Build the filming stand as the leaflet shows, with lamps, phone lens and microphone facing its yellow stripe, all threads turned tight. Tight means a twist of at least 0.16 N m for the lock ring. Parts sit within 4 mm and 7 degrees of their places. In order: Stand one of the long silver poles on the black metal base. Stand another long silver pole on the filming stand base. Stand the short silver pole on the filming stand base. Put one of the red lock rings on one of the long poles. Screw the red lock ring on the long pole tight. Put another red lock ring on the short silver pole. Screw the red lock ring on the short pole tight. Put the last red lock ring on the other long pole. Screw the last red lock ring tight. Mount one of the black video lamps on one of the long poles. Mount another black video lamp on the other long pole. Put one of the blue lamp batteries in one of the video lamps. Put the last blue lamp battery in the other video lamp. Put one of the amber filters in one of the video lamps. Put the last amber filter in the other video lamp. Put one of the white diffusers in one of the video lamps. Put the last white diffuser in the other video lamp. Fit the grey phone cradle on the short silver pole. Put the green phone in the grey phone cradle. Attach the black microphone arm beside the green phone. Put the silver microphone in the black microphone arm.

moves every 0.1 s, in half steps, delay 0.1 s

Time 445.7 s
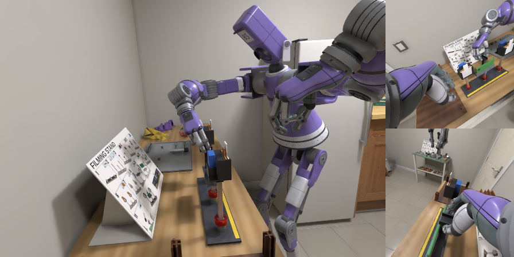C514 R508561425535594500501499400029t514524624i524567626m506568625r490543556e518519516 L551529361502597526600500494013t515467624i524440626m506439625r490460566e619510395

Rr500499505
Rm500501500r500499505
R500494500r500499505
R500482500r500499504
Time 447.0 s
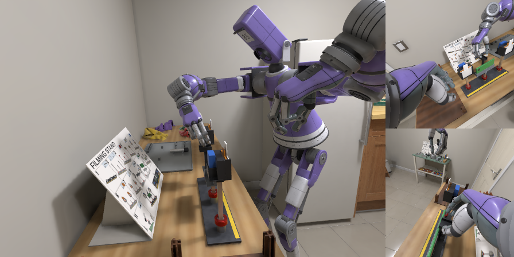C514 R508554425535594500501499400035t515522624i524572626m506572625r490540566e518516516 L551529361502597526600500494013t515467624i524440626m506439625r490460566e619510395

Rt500451487i498549484m498545490r497547548
Rt498459483i497536486m498542486r496581534
Rt499474484i498520489m498531485r498575512
Rt501490491i499509493r502541494
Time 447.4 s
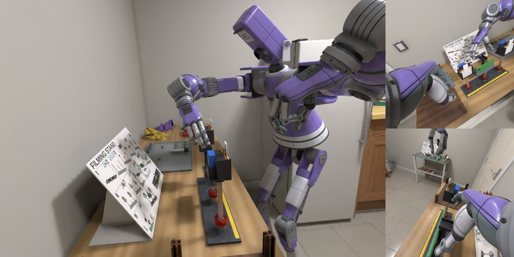C514 R508554425535594500501499400096t515474616i522620614m505615618r486582615e518516516 L551529361502597526600500494013t515467624i524440626m506439625r490460566e619510395

Rt501496496r502518491
Rt501499498r501509494
R500484500t500506505i500494505m500494505r500498503
R500458500t500511509i500489510m500489510r500495505
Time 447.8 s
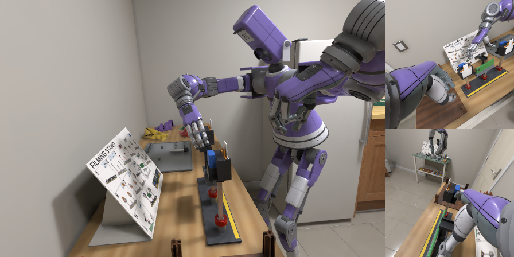C514 R508554425535594500501499400096t515464607i521629607m504630608r488628606e518516516 L551529361502597526600500494013t515467624i524440626m506439625r490460566e619510395

R500430500t500504504i500500501m500499500r500496504
R500408502t500498499i500501500m500499501r500499501e511444494
R497410512500504500500t501500500i500496502m500496503r500495503
R494428527502508502500t500502501m500496504r500495503
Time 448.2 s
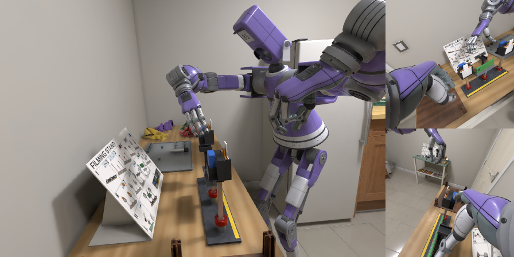C514 R508541425535594500501499400096t515470612i521625611m504625612r488624611e519508515 L551529361502597526600500494013t515467624i524440626m506439625r490460566e619510395

R485462548503514503500t500504503m500495504
R481496569503522503500t499503502r500499501
R477526585505526505500e452498616
R474546599505530505500t500502501i500502499e459502630
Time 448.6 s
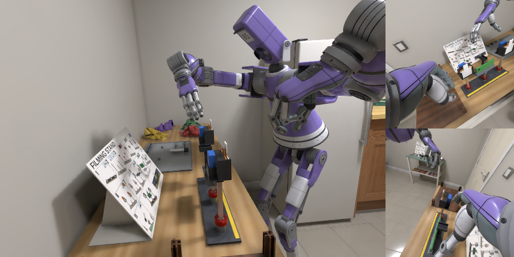C514 R505532434533594498490501400096t515473614i521618616m504620617r488619613e513503528 L551529361502597526600500494013t515467624i524440626m506439625r490460566e619510395

R476552601505530505500i500498501m500498500e472504619
R476556601507530506500i500500501m500500499e484506611
R476556601507530506500t500502501i500499501m500499500e493506605
R473558603505530505500t500501500m500501500e501510607
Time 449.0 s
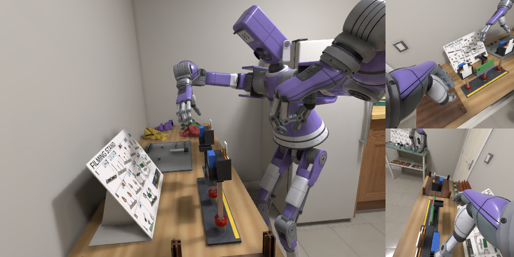C514 R499542456527596495468504405096t515475616i521618616m504618618r488619614e507503554 L551529361502597526600500494013t515467624i524440626m506439625r490460566e619510395

R474556601505530505500t500499500e508508596
R473556603507530506500t500499500e513512591
R476554599507530506500e518514586
R476558601507530506500e523516583
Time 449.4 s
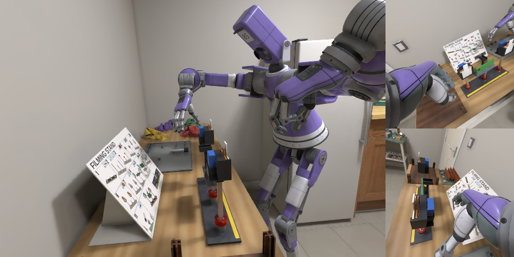C514 R494555477522597492447505415096t515475616i521618617m504619618r488619614e509505576 L551529362502597526600500494013t515467624i524440626m506439625r490460566e619510395

R474554599507530506500e526518577
R474558601507532506500e529520572
R474558599507530506500
R474556601507530506500
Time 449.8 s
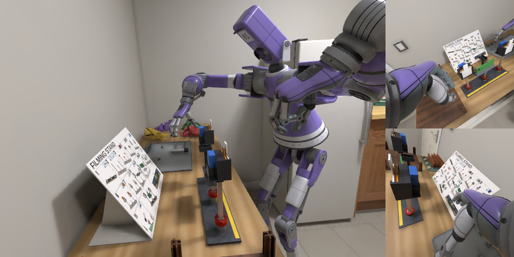C514 R488567499516598492429506430096t515475616i521618617m504619618r488619614e514510593 L551529361502597526600500494013t515467624i524440626m506439625r490460566e619510395

R474556601507532506500
R474556601507532506500
R474558601507530506500
R474558601507530508500
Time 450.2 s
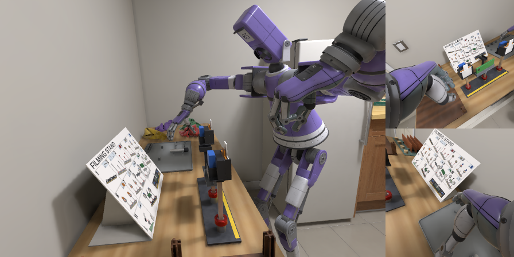C514 R482579520510599493414505449096t515475616i521618617m504619618r488619614e522515607 L551529361502597526600500494013t515467624i524440626m506439625r490460566e619510395

R474558601507532508500
R474556601507532506500
R474556601507532506500
R474556599507530508500
